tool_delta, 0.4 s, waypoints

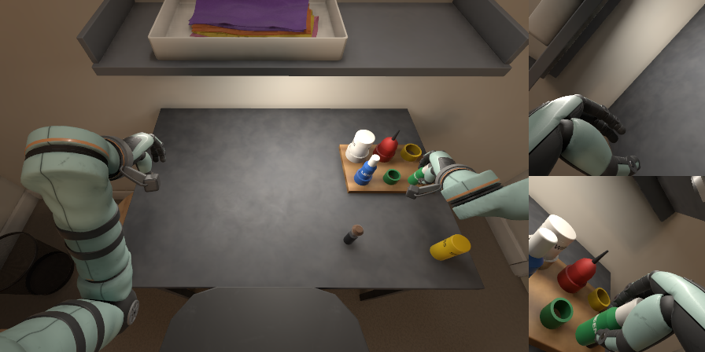R 389 504 319, 14 96 24, 27 -27 92, 21, tips 13 22 104, 17 56 105, 3 55 105. L -215 403 270, 0 100 7, -1 7 -100, 29, tips 13 -19 104, 18 -60 105, 3 -60 105. Base. Head 0 52. Camera 624, 0 85 52, 100 0 0

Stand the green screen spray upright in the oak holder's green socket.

R537514507499500500485t502519493i500488496m501492497 L500500500500500500501t500500500i500501500m500500500 B501501500
